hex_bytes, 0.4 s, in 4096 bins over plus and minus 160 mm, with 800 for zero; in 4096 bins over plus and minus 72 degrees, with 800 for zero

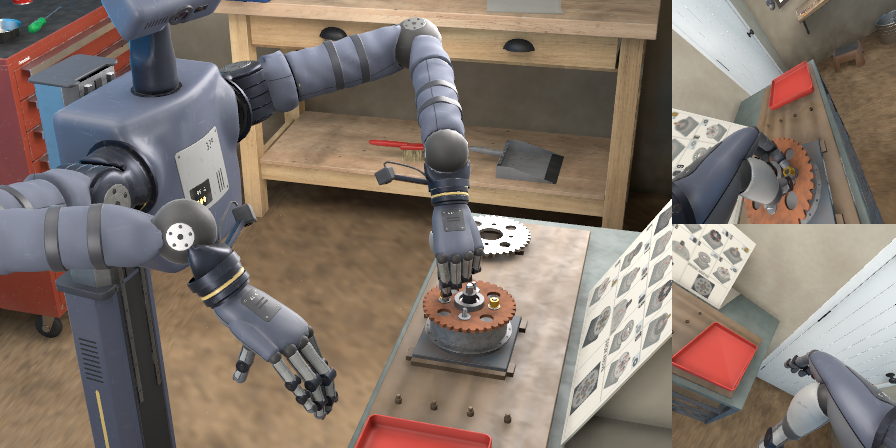R -88 721 934, 0 100 0, 91 0 -42, 96, tips 15 -12 123, 21 106 124, 4 106 125, -13 107 122, -28 104 102. L 144 857 1345, 0 100 1, -6 -1 100, 1, tips 15 -35 124, 16 -58 125, 7 -44 68, -10 -40 60, -21 -40 55. Base. Camera 1826, -2 48 88, 100 4 0

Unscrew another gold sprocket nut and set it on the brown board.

80080080080080080000080080080080080080080080080080080080080080080080680080E80580A4C9FFF8008008008008008008017FE7DE8027F47E07F78027E5800800800
